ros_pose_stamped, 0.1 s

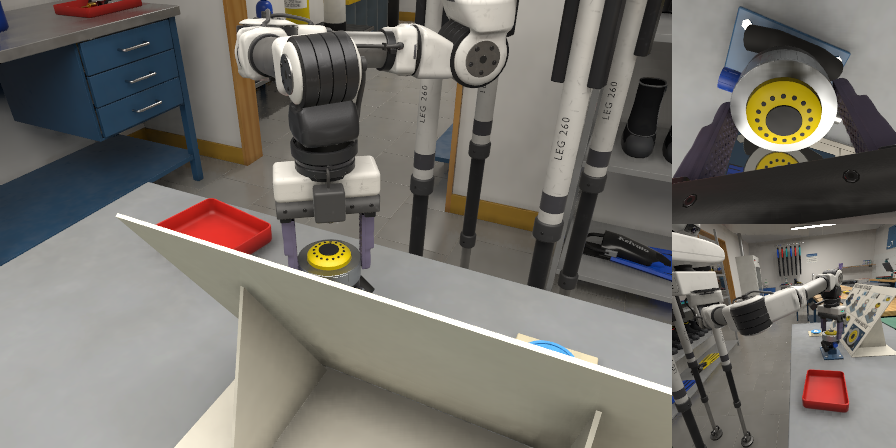R 739 117 93, 0 1 -100, -75 67 0, 74. Camera 1105 471 462, -62 -58 -53, -67 74 -3
pose: {position: {x: 0.7394, y: 0.1169, z: 0.0933}, orientation: {x: -0.409, y: 0.913, z: 0.002, w: 0.003}}
gripper: {position: 0.0736}

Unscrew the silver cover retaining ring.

pose: {position: {x: 0.7394, y: 0.1165, z: 0.0931}, orientation: {x: -0.397, y: 0.918, z: 0.007, w: -0.001}}
gripper: {position: 0.0846}
